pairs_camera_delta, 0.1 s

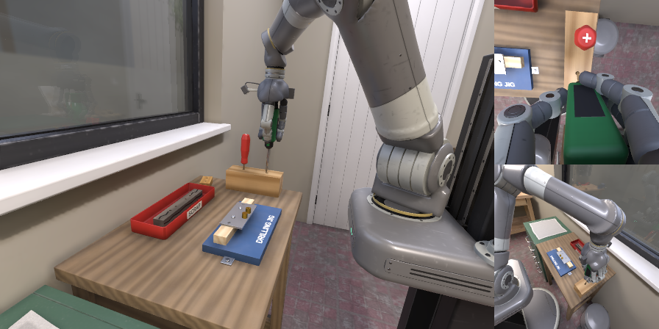R 72 -96 824, -6 94 33, 29 -30 91, 36, tips 0 -23 175, 30 12 175, 0 37 179, -30 13 175. Camera 1200, 5 -95 -29

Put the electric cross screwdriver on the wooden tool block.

position x=-1 y=+17 z=+5 rotation rx=+0.2 ry=+0.0 rz=+0.0 grip=-16 thumb thumb_x=+0 thumb_y=+13 thumb_z=-5 index index_x=+0 index_y=+0 index_z=+0 middle middle_x=+0 middle_y=-19 middle_z=-4 ring ring_x=+0 ring_y=+0 ring_z=+0
